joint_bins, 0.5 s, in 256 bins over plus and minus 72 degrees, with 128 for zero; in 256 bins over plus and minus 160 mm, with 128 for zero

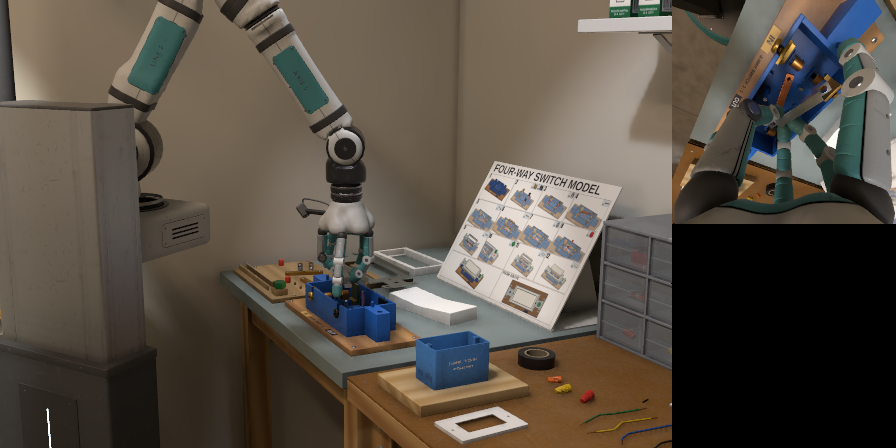R joints 58 19 128 5 33 -9, 286 -337 88, 4 2 -100, 61 -80 1, 9, tips 0 -13 146, 89 -29 145, 7 10 146, -7 10 145, -90 -29 145. Torso joints 777. Base. Camera -1103 -1153 521, 84 51 -20, 52 -86 -1

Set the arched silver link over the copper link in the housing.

133 136 126 129 122 122 0 128 128 128 128 128 128 128 128 128 128 128 128 128 128 128 128 128 128 128
